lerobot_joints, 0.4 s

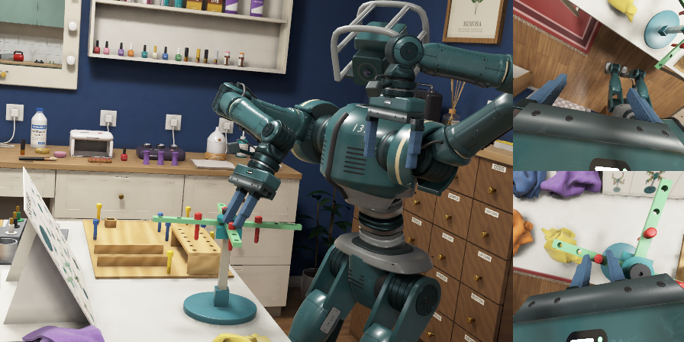R joints 105 -3 -101 84 -104 75 -95, 501 115 235, 50 7 -86, 11 -99 -1, 28. L joints 13 128 13 114 -45 96 -153, 297 349 418, 0 0 -100, 0 -100 0, 110. Torso joints 411. Base. Camera 1264 1336 603, -54 -82 -17, -84 54 10
{"right_j1.pos": 104.8, "right_j2.pos": -3.3, "right_j3.pos": -101.1, "right_j4.pos": 83.9, "right_j5.pos": -104.2, "right_j6.pos": 74.8, "right_j7.pos": -95.0, "right_grip.pos": 26, "left_j1.pos": 12.8, "left_j2.pos": 128.3, "left_j3.pos": 12.7, "left_j4.pos": 114.2, "left_j5.pos": -44.6, "left_j6.pos": 95.9, "left_j7.pos": -153.3, "left_grip.pos": 100, "t1.pos": 410.8, "forward.pos": 0.0, "left.pos": 0.0, "turn_left.pos": 0.0}

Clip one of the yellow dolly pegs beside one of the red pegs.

{"right_j1.pos": 108.3, "right_j2.pos": -1.2, "right_j3.pos": -97.6, "right_j4.pos": 83.9, "right_j5.pos": -99.6, "right_j6.pos": 78.1, "right_j7.pos": -98.3, "right_grip.pos": 28, "left_j1.pos": 12.8, "left_j2.pos": 128.3, "left_j3.pos": 12.7, "left_j4.pos": 114.2, "left_j5.pos": -44.5, "left_j6.pos": 95.9, "left_j7.pos": -153.3, "left_grip.pos": 100, "t1.pos": 410.8, "forward.pos": 0.0, "left.pos": 0.0, "turn_left.pos": 0.0}
